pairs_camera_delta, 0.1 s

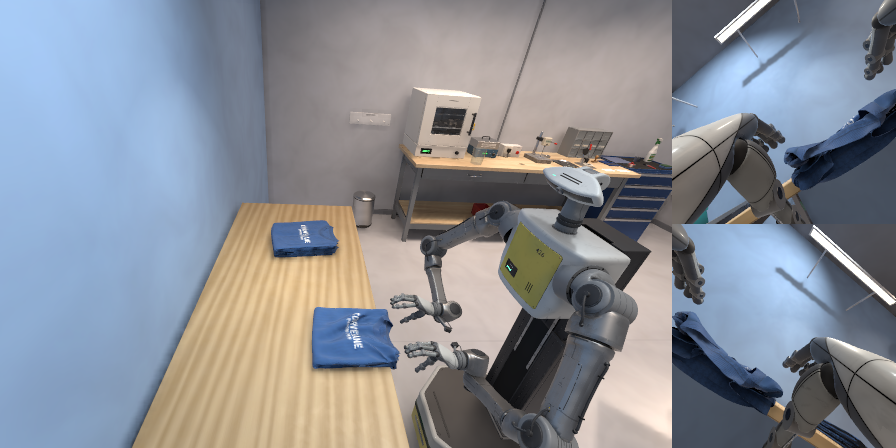R 265 378 1274, -91 38 16, -40 -78 -48, 104, tips 9 -9 133, 25 110 136, 7 112 135, -12 112 132. L 278 486 1092, -91 38 15, 40 78 49, 104, tips 9 9 133, 25 -111 135, 6 -112 135, -12 -112 131. Base. Camera 963, 7 -86 -50

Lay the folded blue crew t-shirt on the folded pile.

R: position x=-4 y=+0 z=-1 rotation rx=-0.3 ry=-0.5 rz=+0.9 thumb thumb_x=+0 thumb_y=-1 thumb_z=+0 index index_x=+0 index_y=+2 index_z=-1 middle middle_x=+0 middle_y=+1 middle_z=+0 ring ring_x=+0 ring_y=+1 ring_z=+0 | L: position x=-5 y=-1 z=+0 rotation rx=-0.3 ry=-0.5 rz=+0.9 thumb thumb_x=+0 thumb_y=+1 thumb_z=+0 index index_x=+0 index_y=-1 index_z=+0 middle middle_x=+0 middle_y=-1 middle_z=+0 ring ring_x=+0 ring_y=+0 ring_z=+0 | base forward=+0 left=+0 turn_left=+0.0
